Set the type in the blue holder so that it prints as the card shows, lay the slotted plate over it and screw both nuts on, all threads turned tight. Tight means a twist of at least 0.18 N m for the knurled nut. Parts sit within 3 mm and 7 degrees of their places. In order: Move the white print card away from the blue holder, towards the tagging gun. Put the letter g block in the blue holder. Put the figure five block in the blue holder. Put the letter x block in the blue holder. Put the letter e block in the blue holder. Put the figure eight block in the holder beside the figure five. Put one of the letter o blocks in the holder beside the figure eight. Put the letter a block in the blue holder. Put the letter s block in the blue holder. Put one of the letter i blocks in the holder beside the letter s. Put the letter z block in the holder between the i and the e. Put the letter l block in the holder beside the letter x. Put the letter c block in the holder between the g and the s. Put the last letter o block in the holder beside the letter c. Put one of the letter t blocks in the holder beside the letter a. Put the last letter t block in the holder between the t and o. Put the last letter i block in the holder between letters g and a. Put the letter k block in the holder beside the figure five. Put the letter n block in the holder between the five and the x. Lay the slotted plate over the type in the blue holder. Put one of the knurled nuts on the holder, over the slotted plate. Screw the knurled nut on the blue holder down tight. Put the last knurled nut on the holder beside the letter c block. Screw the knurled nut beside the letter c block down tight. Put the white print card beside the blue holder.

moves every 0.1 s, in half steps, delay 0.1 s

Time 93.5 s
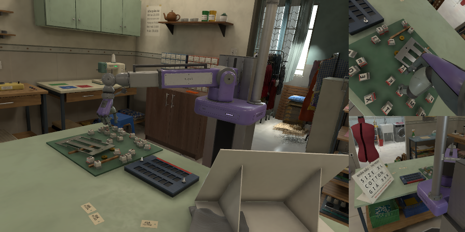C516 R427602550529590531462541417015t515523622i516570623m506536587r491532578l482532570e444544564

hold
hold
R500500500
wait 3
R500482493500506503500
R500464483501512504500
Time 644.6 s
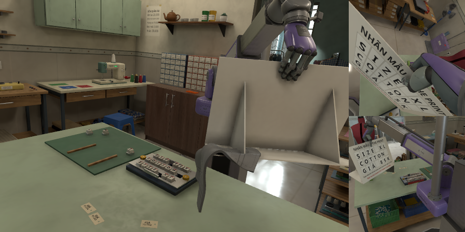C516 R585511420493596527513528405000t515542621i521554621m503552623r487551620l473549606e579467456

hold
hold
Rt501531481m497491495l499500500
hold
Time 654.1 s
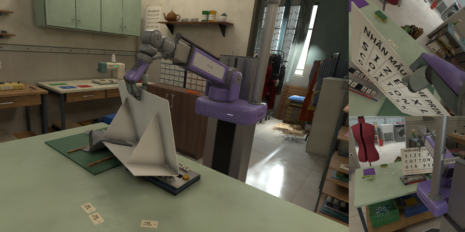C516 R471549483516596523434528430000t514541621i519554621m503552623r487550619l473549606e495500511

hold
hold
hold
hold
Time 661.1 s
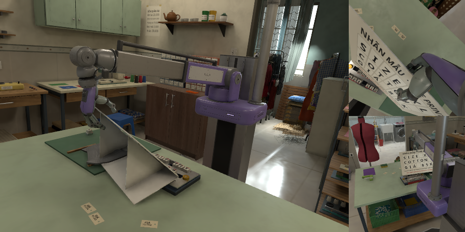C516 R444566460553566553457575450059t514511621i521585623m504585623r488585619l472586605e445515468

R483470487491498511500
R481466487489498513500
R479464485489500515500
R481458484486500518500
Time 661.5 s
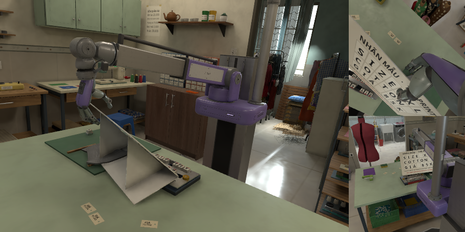C516 R440560457547573549451568445059t515510621i521585623m504585623r488585619l472586605e446509467

R482450486486498518500
R485444489487498517500
R490438493487500517500
R501436504486500515500
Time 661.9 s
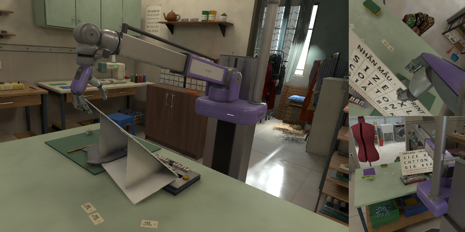C516 R436550453537583542444556439060t515510621i521585623m504585623r488585619l472586605e448499469

R515432521484500516500
R529434543480500517500
R542438566478500518500
R551448584478500518500
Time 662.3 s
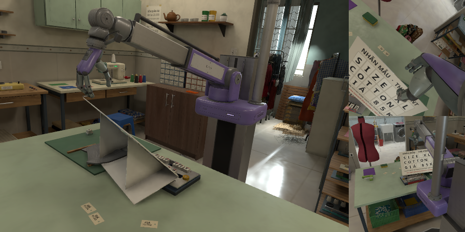C516 R439537458526591531438541433060t515510621i521585623m504585623r488585619l472586605e456488478

R554460592478500518500
R555472594480500517500
R558478594480500517500
R555486594480500517500
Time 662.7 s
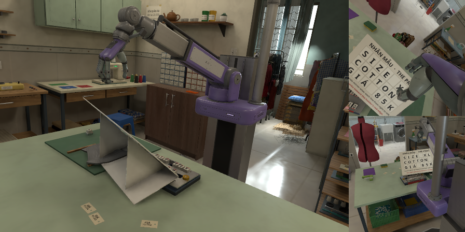C516 R450530476513598516434521428060t515510621i521585623m504585623r488585619l472586605e475484503

R553492587482500516500
R545494573485500513500
R536498553487500509500
R522498534490500507500
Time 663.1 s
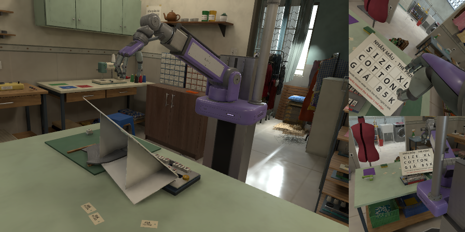C516 R460528492502600503433503426060t515510621i521585623m504585623r488585619l472586605e492487526

R508500514
hold
hold
hold
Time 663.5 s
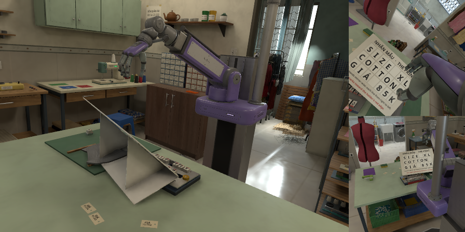C516 R462528495500600500433500426060t515510621i521585623m504585623r488585619l472586605e496489532

hold
hold
hold
hold
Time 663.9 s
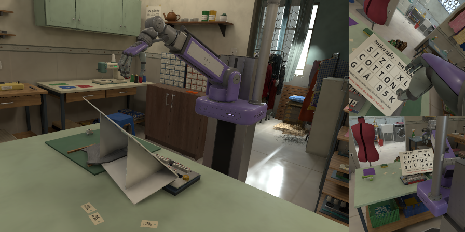C516 R462528495500600500433500426060t515510621i521585623m504585623r488585619l472586605e496489531

hold
hold
hold
hold
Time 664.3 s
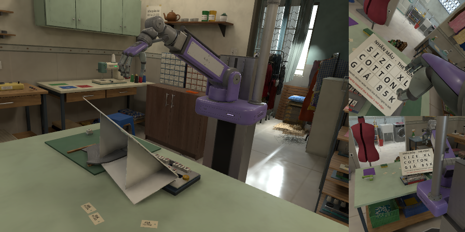C516 R462528495500600500433500426060t515510621i521585623m504585623r488585619l472586605e496489531

done
